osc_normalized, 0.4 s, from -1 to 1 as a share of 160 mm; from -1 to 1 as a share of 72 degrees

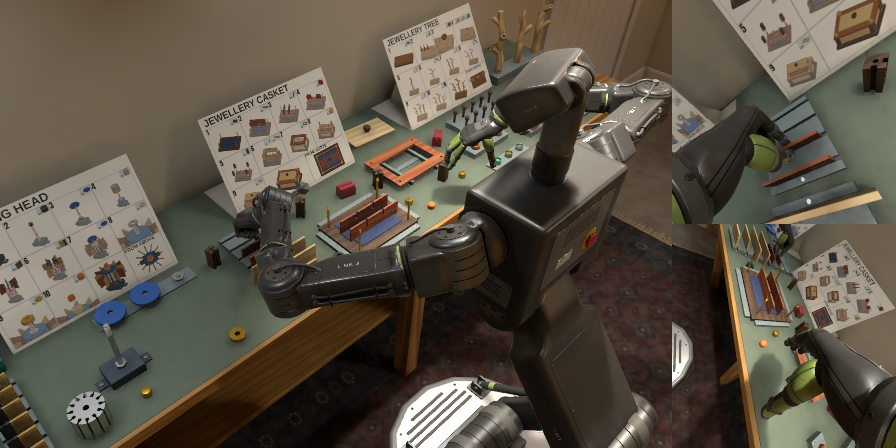R 371 -284 127, 1 0 -100, 65 76 1, 96, tips 15 -12 123, 21 106 124, 4 106 125, -13 107 122, -28 104 102. L 602 267 41, 0 -1 -100, -100 -6 0, 0, tips 15 -36 125, 16 -53 126, 6 -44 74, -10 -40 66, -21 -39 60. Base. Camera -391 886 1125, 56 -50 -67, -67 -74 -1

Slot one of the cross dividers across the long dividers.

[0.000, 0.000, 0.000, 0.000, 0.000, 0.000, -1.00, 0.000, 0.000, 0.000, 0.000, 0.000, 0.000, 0.000, 0.000, 0.000, 0.000, 0.000, 0.000, 0.000, 0.000, 0.000, 0.003, -0.006, 0.252, 0.000, 0.000, 0.000, 1.00, 0.005, -0.036, -0.013, 0.003, 0.030, -0.010, 0.000, -0.001, -0.023, 0.000, 0.000, -0.028, 0.009, 0.000, -0.027, 0.000, 0.000, 0.000]
